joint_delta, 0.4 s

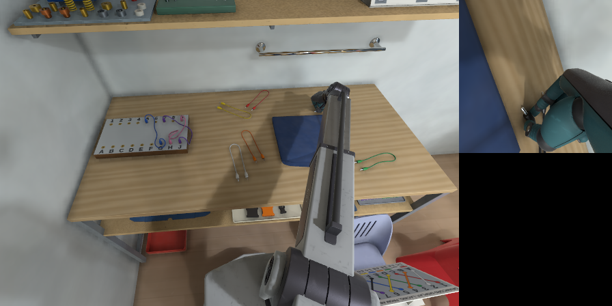R joints 27 83 281 16 -46 -63, 838 -365 845, 8 -38 -92, 93 35 -6, 0, tips 15 39 121, 16 62 122, 7 32 75, -8 29 68, -17 30 59. Torso joints 635. Base. Head -5 53. Camera 28 164 1606, 60 -5 -80, -8 -100 0

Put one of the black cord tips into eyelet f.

R500503500498496501500t501505499i501495499m500501498r500500498l501500500 B500500500
